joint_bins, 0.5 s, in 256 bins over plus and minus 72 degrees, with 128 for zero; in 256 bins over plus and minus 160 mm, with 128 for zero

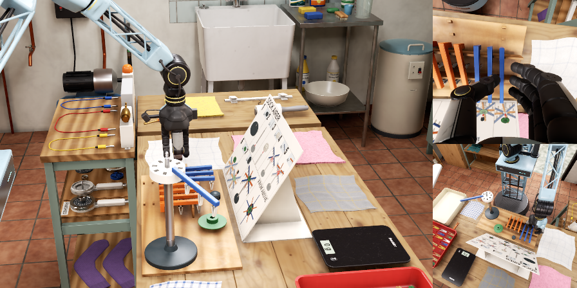R joints -56 42 -32 101 34 45 -84, 630 380 904, 0 5 -100, 0 100 5, 19, tips 0 -22 176, 30 20 178, 0 20 178, -30 20 178. Torso joints 493. Camera 499 -1281 1714, 14 90 -42, 99 -15 0

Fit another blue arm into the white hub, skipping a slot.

131 132 132 128 129 123 124 31 128 128 128 128 128 128 128 128 128 128 128 128 128
